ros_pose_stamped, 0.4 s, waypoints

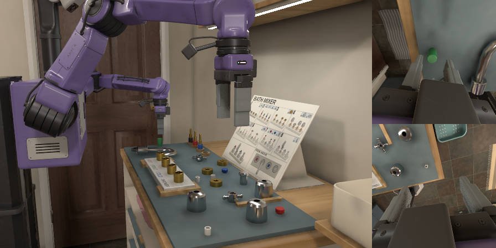R 466 -504 291, 0 0 -100, 0 -100 0, 94. L 450 401 88, -1 0 -100, -16 -99 0, 42. Base. Camera 226 -1140 395, 22 96 -17, 98 -22 -1
right_pose: {position: {x: 0.4663, y: -0.5039, z: 0.2910}, orientation: {x: 1.000, y: 0.000, z: 0.000, w: 0.000}}
right_gripper: {position: 0.0940}
left_pose: {position: {x: 0.4496, y: 0.4008, z: 0.0884}, orientation: {x: 0.997, y: -0.083, z: -0.003, w: 0.002}}
left_gripper: {position: 0.0416}
base: {forward: 0.0000, left: 0.0000, turn_left: 0.000}

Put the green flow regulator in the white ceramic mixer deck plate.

right_pose: {position: {x: 0.4664, y: -0.5043, z: 0.2906}, orientation: {x: 1.000, y: 0.000, z: 0.000, w: 0.000}}
left_pose: {position: {x: 0.4444, y: 0.4040, z: 0.0561}, orientation: {x: 0.996, y: -0.088, z: -0.002, w: -0.001}}
base: {forward: 0.0001, left: 0.0000, turn_left: 0.000}
